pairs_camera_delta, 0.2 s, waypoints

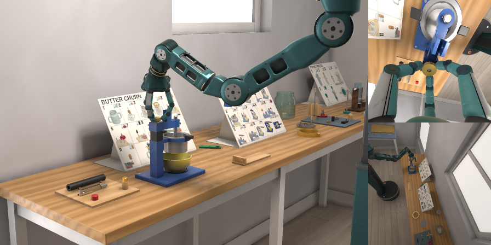R -97 -19 1676, 0 98 20, 60 16 -79, 31, tips 0 -25 151, 20 12 151, -20 11 151. Base. Camera 567, 0 -98 -21

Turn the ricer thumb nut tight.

position x=+0 y=+0 z=+1 rotation rx=+0.0 ry=-14.3 rz=-2.6 grip=+1 thumb thumb_x=+0 thumb_y=+1 thumb_z=+1 index index_x=+2 index_y=+1 index_z=+1 middle middle_x=-1 middle_y=+0 middle_z=+1 | base forward=+0 left=+0 turn_left=+0.0
